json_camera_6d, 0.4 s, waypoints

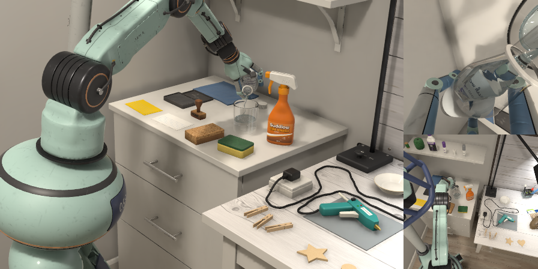R 165 -161 2225, 47 55 69, -88 39 28, 66, tips 0 -29 152, 35 22 150, -43 32 150. Camera 870, 2 -91 -41
{"arm": {"position": [0.165, -0.161, 2.225], "rotation": [0.116, 0.741, -0.661, -0.876, 0.390, 0.283], "gripper": 0.066, "thumb": [0.000, -0.029, 0.152], "index": [0.035, 0.022, 0.150], "middle": [-0.043, 0.032, 0.150]}}

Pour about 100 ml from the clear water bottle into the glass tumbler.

{"arm": {"position": [0.164, -0.159, 2.224], "rotation": [0.110, 0.567, -0.816, -0.894, 0.416, 0.168], "gripper": 0.051, "thumb": [0.000, -0.005, 0.144], "index": [0.029, 0.012, 0.149], "middle": [-0.039, 0.020, 0.150]}}
